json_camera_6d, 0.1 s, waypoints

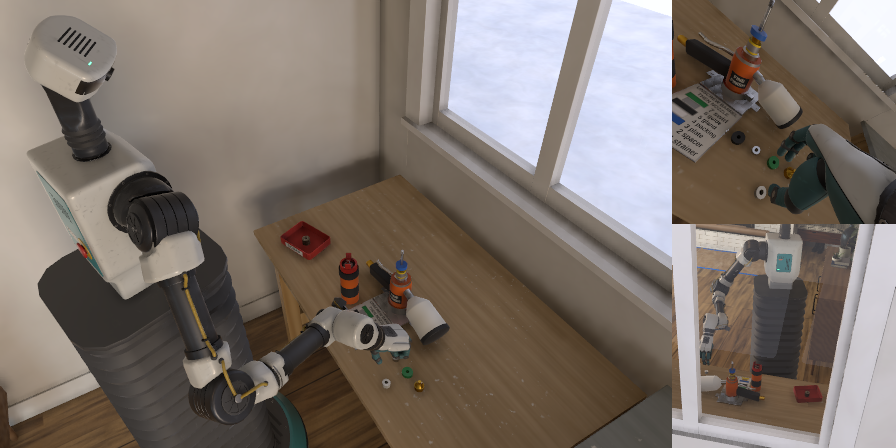R 132 327 1297, 5 74 67, 86 -37 35, 41, tips 15 19 124, 24 75 125, 7 75 125, -10 41 66, -21 39 59. Base. Camera 1213, -5 -75 -66
{"arm": {"position": [0.132, 0.327, 1.297], "rotation": [-0.508, -0.556, 0.658, 0.860, -0.369, 0.352], "gripper": 0.041, "thumb": [0.015, 0.019, 0.124], "index": [0.024, 0.075, 0.125], "middle": [0.007, 0.075, 0.125], "ring": [-0.010, 0.041, 0.066], "little": [-0.021, 0.039, 0.059]}, "base": [0.000, 0.000, 0.000]}

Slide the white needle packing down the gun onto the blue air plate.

{"arm": {"position": [0.130, 0.387, 1.318], "rotation": [-0.519, -0.556, 0.650, 0.854, -0.376, 0.360], "gripper": 0.040, "thumb": [0.015, 0.019, 0.124], "index": [0.024, 0.074, 0.125], "middle": [0.007, 0.075, 0.125], "ring": [-0.010, 0.041, 0.066], "little": [-0.021, 0.039, 0.059]}, "base": [0.000, 0.000, 0.000]}
